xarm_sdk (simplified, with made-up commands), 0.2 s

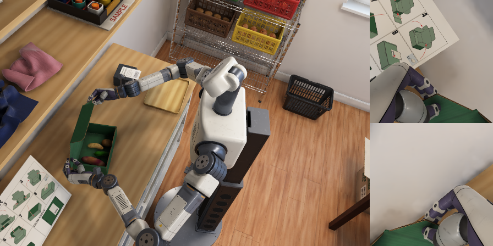R 639 -193 1032, 52 84 -16, 80 -55 -24, 0, tips 15 37 124, 23 49 125, 7 54 125, -10 40 63, -21 39 57. L 640 142 1034, 57 -81 -12, -79 -58 18, 0, tips 15 -38 124, 23 -50 125, 6 -55 125, -10 -40 61, -21 -39 55. Base. Camera 275 860 2366, -7 -61 -79, -98 -9 15
right.set_servo_cartesian([639.0, -193.5, 1032.5, -124.8, -73.2, 1.7])
right.set_gripper_position(0)
right.move_thumb(14.8, 37.2, 123.7)
right.move_index(23.0, 48.9, 124.8)
right.move_middle(7.1, 53.5, 125.2)
right.move_ring(-9.6, 39.8, 62.8)
right.move_little(-21.0, 39.3, 56.9)
left.set_servo_cartesian([640.3, 142.1, 1033.7, 124.5, -77.3, 1.0])
left.set_gripper_position(0)
left.move_thumb(15.1, -37.7, 123.8)
left.move_index(23.3, -50.4, 125.2)
left.move_middle(6.4, -54.5, 125.1)
left.move_ring(-9.5, -40.0, 61.1)
left.move_little(-20.9, -39.3, 54.9)
base.move(0.0, 0.0, 0.0)

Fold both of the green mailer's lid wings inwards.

right.set_servo_cartesian([629.8, -187.6, 1032.5, -128.6, -72.1, 1.1])
right.move_thumb(16.4, 50.6, 119.0)
right.move_index(21.5, 43.5, 122.7)
right.move_middle(5.5, 44.5, 121.2)
right.move_ring(-9.7, 39.8, 60.4)
right.move_little(-20.0, 39.3, 55.3)
left.set_servo_cartesian([623.8, 134.6, 1032.8, 130.1, -77.1, -0.1])
left.move_thumb(17.0, -52.4, 118.6)
left.move_index(21.8, -45.1, 123.3)
left.move_middle(5.6, -47.9, 121.9)
left.move_ring(-9.5, -40.1, 58.8)
left.move_little(-20.7, -39.3, 53.7)
